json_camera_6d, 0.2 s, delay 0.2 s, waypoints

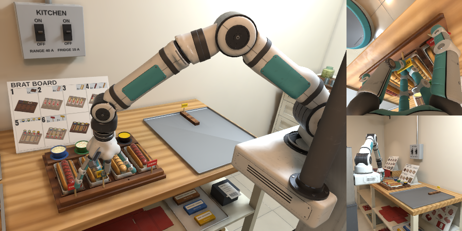R -237 190 892, -16 84 51, -49 -52 70, 0, tips 0 -7 146, 89 -29 145, 5 6 149, -6 7 148, -98 -32 141. Base. Camera 688, 9 -89 -44
{"arm": {"position": [-0.237, 0.190, 0.892], "rotation": [-0.858, 0.140, -0.495, -0.489, -0.519, 0.701], "gripper": 0.000, "thumb": [0.000, -0.007, 0.146], "index": [0.089, -0.029, 0.145], "middle": [0.005, 0.006, 0.149], "ring": [-0.006, 0.007, 0.148], "little": [-0.098, -0.032, 0.141]}, "base": [0.000, 0.000, 0.000]}

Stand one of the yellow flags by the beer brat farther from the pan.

{"arm": {"position": [-0.237, 0.193, 0.894], "rotation": [-0.855, 0.147, -0.497, -0.495, -0.516, 0.699], "gripper": 0.002, "thumb": [-0.001, 0.007, 0.137], "index": [0.089, -0.029, 0.145], "middle": [-0.008, -0.010, 0.136], "ring": [0.005, -0.004, 0.139], "little": [-0.099, -0.032, 0.140]}, "base": [0.000, 0.000, 0.000]}
